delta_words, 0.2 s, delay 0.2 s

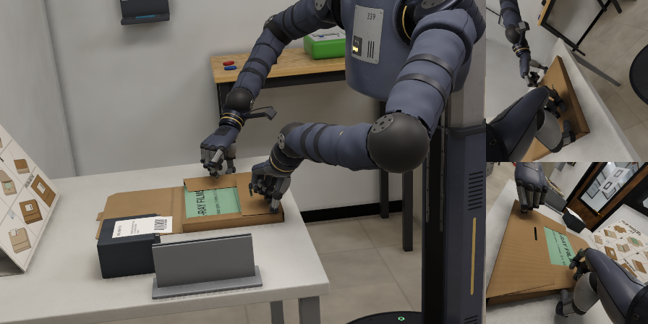R -105 599 1560, -13 96 -24, -45 -27 -85, 29, tips 15 16 107, 16 76 107, 6 43 74, -10 40 66, -21 39 59. L 7 598 1349, -31 95 -4, 17 1 -99, 8, tips 16 -30 103, 18 -64 104, 7 -43 70, -10 -40 62, -22 -40 56. Camera 616, -3 34 94, 100 9 0

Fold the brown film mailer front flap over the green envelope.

R near 13 tipaway 0 close 1t501501500i500500500m500500500r500500500l500501500 L right 1 down 15 near 3 tipnear 1 tipright 1 open 3t501502503i499498503m500500501r500500500l501500500
